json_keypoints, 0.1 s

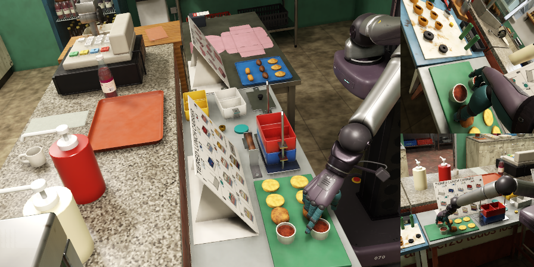R 410 574 73, 6 -7 -100, 82 57 1, 70, tips 15 -10 123, 16 105 124, 6 44 79, -10 40 66, -22 39 60. Base. Camera 688 1254 872, 1 -83 -56, -99 7 -13
{"arm": {"points": [403.2, 582.6, 192.9, 373.2, 548.6, 73.0, 446.9, 599.9, 73.7], "thumb": [15.0, -10.4, 123.1], "index": [16.0, 104.8, 123.9], "middle": [5.9, 44.0, 79.1], "ring": [-9.8, 40.1, 65.9], "little": [-21.7, 38.8, 59.7]}, "base": [0.0, 0.0, 0.000]}

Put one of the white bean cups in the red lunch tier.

{"arm": {"points": [403.3, 582.6, 192.9, 372.4, 548.0, 73.1, 447.8, 600.5, 73.7], "thumb": [14.9, -11.7, 122.8], "index": [15.6, 105.6, 123.3], "middle": [5.9, 44.0, 74.1], "ring": [-9.9, 40.6, 65.0], "little": [-21.6, 38.7, 59.7]}, "base": [0.2, -0.2, 0.000]}
